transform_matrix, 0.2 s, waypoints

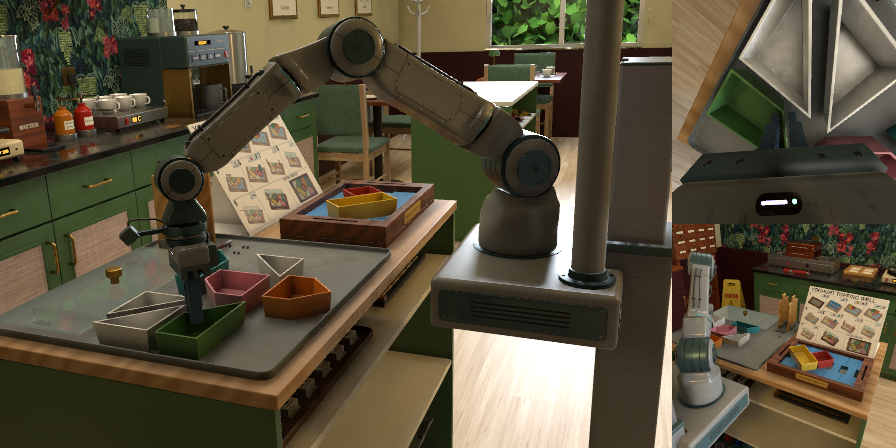R 508 419 39, -7 7 -100, 71 -69 -10, 13. Base. Camera -136 1302 493, 38 -88 -28, -92 -39 -4
matrix: 0.697 0.714 -0.073 0.508 0.718 -0.693 0.067 0.419 -0.003 -0.099 -0.995 0.039; gripper: 0.013
base: 0.000 0.000 0.000

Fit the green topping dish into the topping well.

matrix: 0.697 0.714 -0.072 0.508 0.717 -0.693 0.067 0.419 -0.002 -0.099 -0.995 0.039; gripper: 0.000
